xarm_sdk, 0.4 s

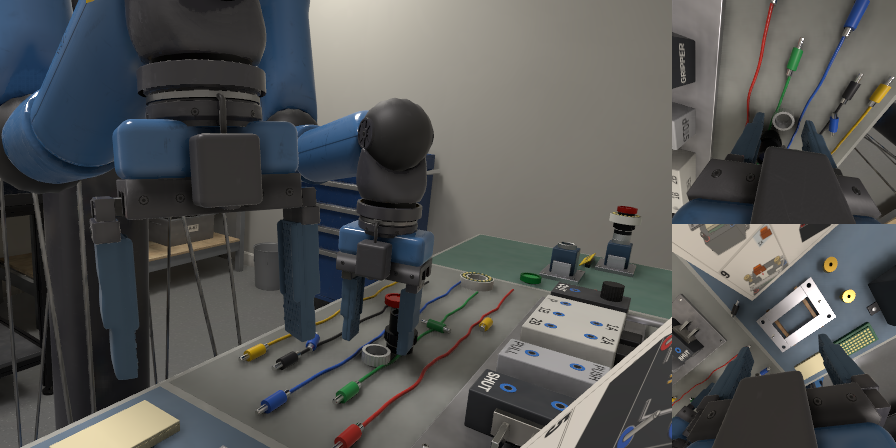R 496 -289 143, 14 -2 -99, -46 -89 -4, 94. L 461 -13 37, 0 0 -100, -99 -15 0, 55. Base. Camera 701 -483 273, -54 82 -21, 83 56 7
right.set_servo_cartesian([496.3, -289.3, 143.1, -177.4, -7.7, -27.7])
right.set_gripper_position(850)
left.set_servo_cartesian([460.5, -13.4, 36.8, -179.9, 0.1, -81.2])
left.set_gripper_position(497)
base.move(0.0, 0.0, 0.0)

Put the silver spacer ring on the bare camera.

right.set_servo_cartesian([496.5, -289.6, 143.0, -177.4, -7.7, -27.7])
left.set_servo_cartesian([460.7, -13.5, 19.8, -180.2, -0.3, -81.2])
left.set_gripper_position(136)
